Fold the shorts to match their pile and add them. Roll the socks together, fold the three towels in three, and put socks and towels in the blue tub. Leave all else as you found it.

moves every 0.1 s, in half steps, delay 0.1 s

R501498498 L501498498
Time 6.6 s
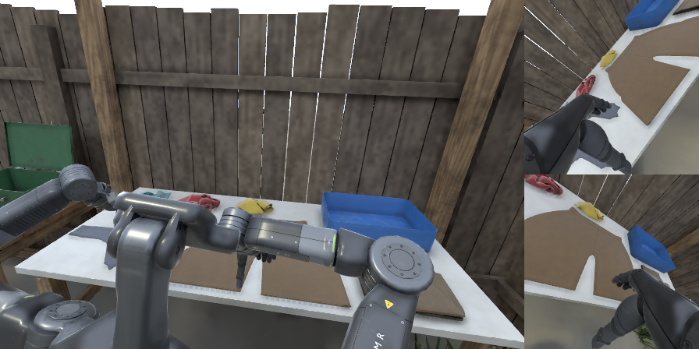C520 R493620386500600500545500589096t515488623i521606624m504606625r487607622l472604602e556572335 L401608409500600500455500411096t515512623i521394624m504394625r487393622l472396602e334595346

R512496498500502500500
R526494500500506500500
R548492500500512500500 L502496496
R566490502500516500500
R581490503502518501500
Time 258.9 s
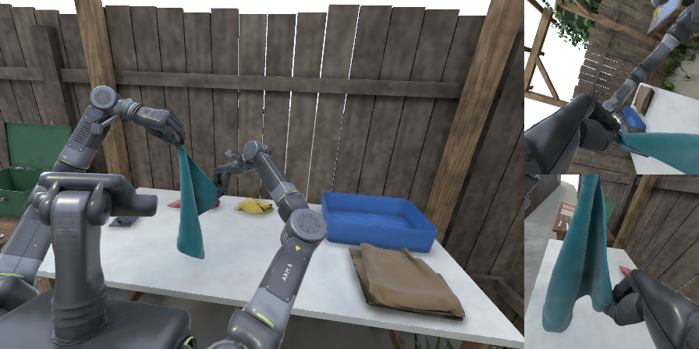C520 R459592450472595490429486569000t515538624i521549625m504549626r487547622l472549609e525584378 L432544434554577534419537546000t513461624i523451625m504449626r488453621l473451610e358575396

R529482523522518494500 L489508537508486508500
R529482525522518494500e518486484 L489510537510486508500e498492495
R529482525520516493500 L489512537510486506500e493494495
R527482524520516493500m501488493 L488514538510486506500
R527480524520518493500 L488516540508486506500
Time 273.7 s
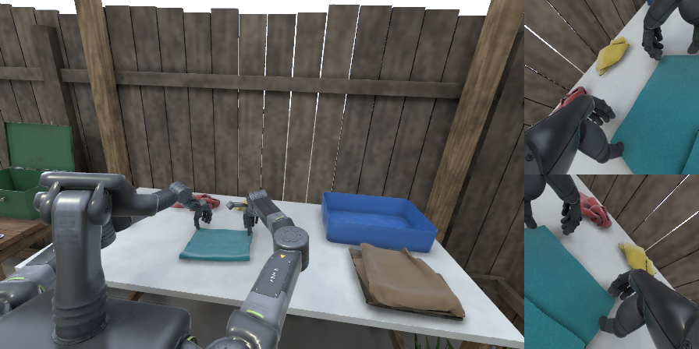C520 R485650482500600500478500598046t515516624i521577625m504578626r487578622l472579609e518601385 L433650489500600500454500411046t515484624i521423625m504422625r487422621l473420609e374607405

R491502522500492500500 L495506507500492500500
R489504526502490501500 L497508507500490500500
R491504527502490501500 L498510506500490500500e515500500
R494508519500490500500 L497512501500492500500e511500500
R495514511501492498500 L498512499
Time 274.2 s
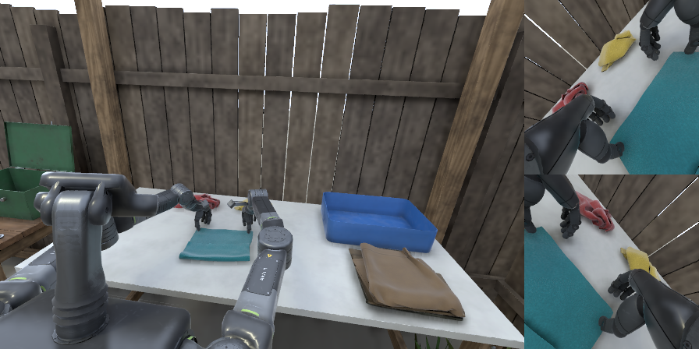C520 R483652489500600499470500595046t515516624i521577625m504578626r487578622l472579609e505605389 L433653491500600500461500408046t515484624i521423625m504422625r487422621l473420609e376607405

R498518504 L499512497
R501518498 L500512496
R502514496 L500508496
hold
Lt501500500
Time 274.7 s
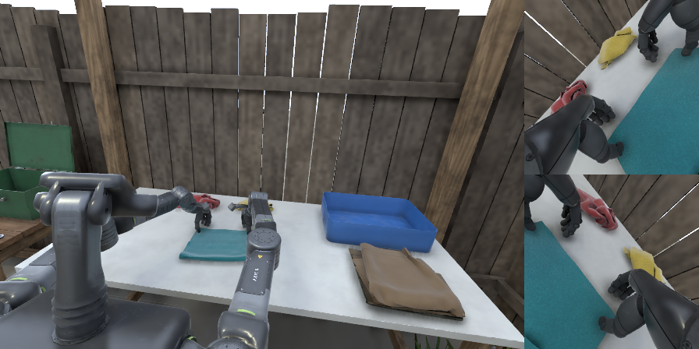C520 R483656490500600500468500595046t516516624i521577625m504578626r487578622l472579609e501607390 L432655491500600500462500408046t514483624i521423625m504422625r487422621l473420609e376608405

Rt499500500
hold
Lt501501501
R500504496t500504500i500495500m500494499r500495500l501495500 Lt501496501i500505500m500505500r500505500l500504500
R500504494 L500504494
R501504492i500495500m500494499r500495500l500495500 L499504491t500495500i500505500m500505500r500505500l500504500
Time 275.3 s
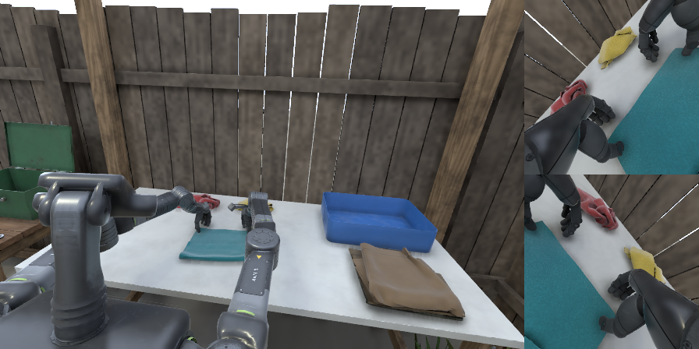C520 R483656490501600500468500595044t515517624i521576625m504576626r487577622l472578609e500607390 L432655491500600500462500408044t515483624i521424625m504423625r487423621l473421609e376608405

R504504491t500504500i500495500m500495500r500495500l500495500 L497504492t501495500i500505500m500505500r500505500l500504500
R504504491i500495500m500496500r500495500l500495500 L497506492t501495500i500505500m500505500r500505500l500504500
R502504490t500503500i500495500m500496500r500495500l500495500 L497504492t501495500i500505500m500505500r500505500l500504500
R502504490t500503500i500495500m500496500r500495500l500495500 L497504492t501495500i500505500m500505500r500505500l500505500
R504504491i500495500m500496500r500495500l500495500 L497504492t501495500i500505500m500505500r500505500l500505500
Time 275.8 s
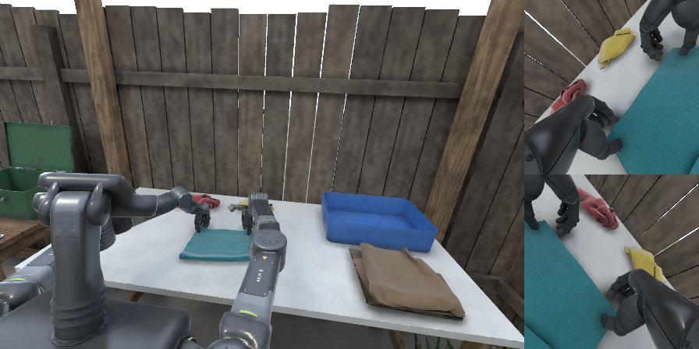C520 R484656489501600500469500595030t515522624i521568625m504568625r487568622l473570609e505607389 L432655489500600500462500408030t514477625i521432625m504432625r487432621l473428609e374608405

R504504491t500502501i500495500m500496500r500495500l500495500 L497504492t501495500i500505500m500505500r500505500l500505500
R504504491t500502501i500495500m500496500r500495500l500495500 L497506492t501495500i500505500m500505500r500505500l500505500
R502504490t500502501i500495500m500496500r500495500l500495500 L497506492t501495500i500505500m500505500r500505500l500505500
R504504491t500503500i500495500m500496500r500495500l500495500 L497506492t501495500i500506500m500505500r500505500l500505500
R504504491t500503500i500495500m500496500r500495500l500495500 L497506492t501494500i500506500m500505500r500505500l500505500
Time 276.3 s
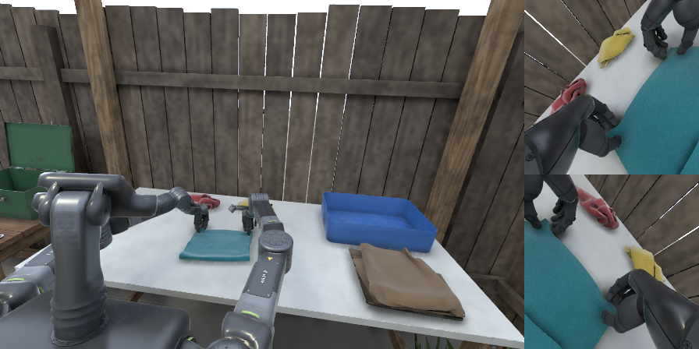C520 R484656487501600500468500595017t515528624i521560625m504562625r487561622l472562609e509607388 L431655488500600500462500408016t514471625i521439626m504440625r487439622l473436609e371608405

R504504491t500503501i500495500m500496501r500495500l500495500e510496498 L497506492t501494500i500506500m500505500r500505500l500505500
R502504490i500494500m500495500r500495500l500495500 L497506492t501494500i500507500m500505500r500505500l500505500
R504504491t500503501i500494500m500494500r500495500l500494500 L497506492t501493500i500508499m500505500r500505500l500505500
R504506491t500505500i500493499m500493499r500495500l500494500 L497506492t501493500i500509498m500505500r500505500l500505500
R504506491t500505500i500492498m500493499r500495500l501495500 L495506491t501493500m500506500r500505500l500506500
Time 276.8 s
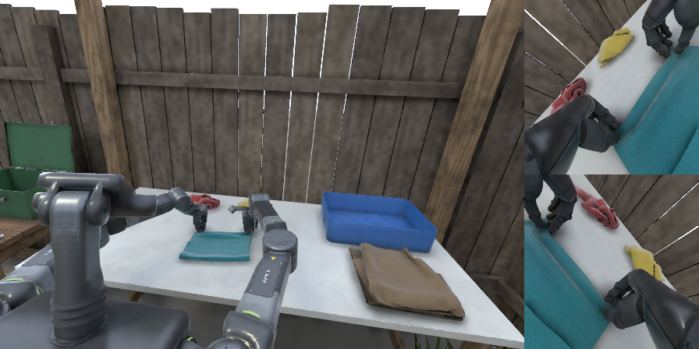C520 R484655486500600500468500595007t515534624i521554626m504557626r487553622l472554609e512605387 L431655486500600500462500408003t514464625i522446627m504447626r487447622l472444609e369608405

R504506491t500506500m500492499r500496500 Lt502492498i499506498m500503499r500505500l500506500
R503506493t500507500i500496499m500493499 Lt503481493i498513495m501507496r500503500
Rt501515495i499489496m500495497 Lt504471487i497518492m501510494
Rt503529487i497481492m501491495 Lt504467485i497520491m501511494
Rt505539479i496475488m501488493
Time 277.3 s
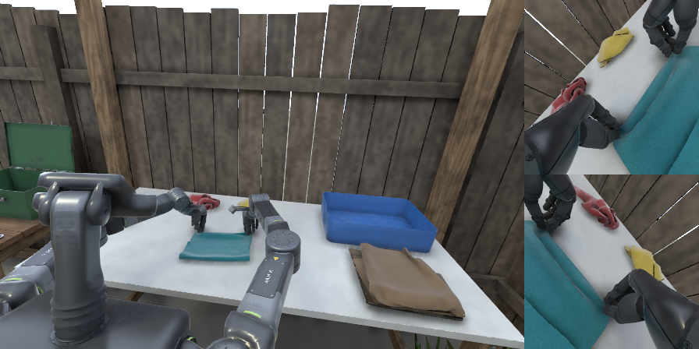C520 R485655485500600500468500595000t515537625i522551626m504549626r487547622l473549609e514605387 L431655486500600500462500408000t514461625i522449626m504448627r487453622l472451609e368608404

L497506497
Rt505529484i496482491
Rt505528484
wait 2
R502500494 L497502497
R501494492 L496496494
